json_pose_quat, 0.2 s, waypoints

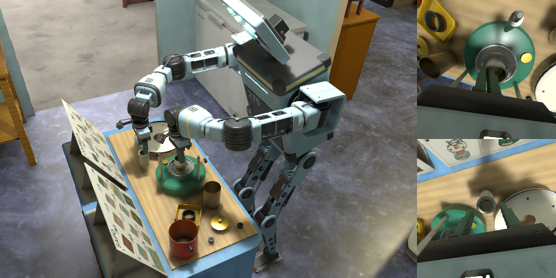R 598 -138 129, 0 0 -100, -1 -100 0, 60. L 485 15 138, 0 19 -98, 1 -98 -19, 5. Base. Camera 937 1118 1247, -36 -68 -64, -89 45 2
{"right": {"position": [0.598, -0.138, 0.129], "rotation": [0.001, -1.000, 0.005, 0.000], "gripper": 0.060}, "left": {"position": [0.485, 0.015, 0.138], "rotation": [0.094, -0.996, -0.006, 0.001], "gripper": 0.005}, "base": [0.000, 0.000, 0.000]}

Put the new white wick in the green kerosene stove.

{"right": {"position": [0.598, -0.137, 0.129]}, "left": {"position": [0.485, 0.020, 0.138], "rotation": [0.056, -0.998, -0.006, 0.000], "gripper": 0.006}}
